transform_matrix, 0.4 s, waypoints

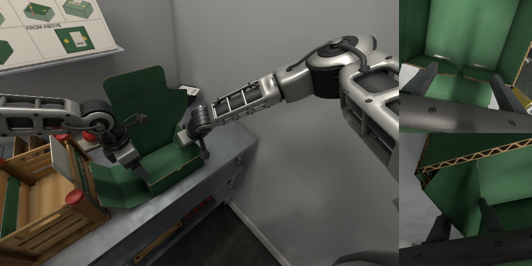R 521 -48 49, 43 21 -88, -43 90 0, 43. L 423 120 91, 6 -13 -99, -89 -45 1, 88. Base. Head -11 45. Camera 118 -17 499, 70 -14 -70, -20 -98 0
right matrix: -0.794 -0.431 0.429 0.521 -0.379 0.902 0.207 -0.048 -0.476 0.001 -0.879 0.049; gripper: 0.043
left matrix: 0.450 -0.891 0.055 0.423 -0.881 -0.453 -0.134 0.120 0.144 0.012 -0.989 0.091; gripper: 0.088
base: 0.000 0.000 0.000
head: -0.200 0.780

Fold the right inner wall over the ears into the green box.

right matrix: -0.785 -0.426 0.450 0.526 -0.405 0.902 0.147 -0.055 -0.469 -0.067 -0.881 0.014; gripper: 0.040
left matrix: 0.452 -0.891 0.044 0.424 -0.881 -0.454 -0.134 0.122 0.139 0.022 -0.990 0.082; gripper: 0.090
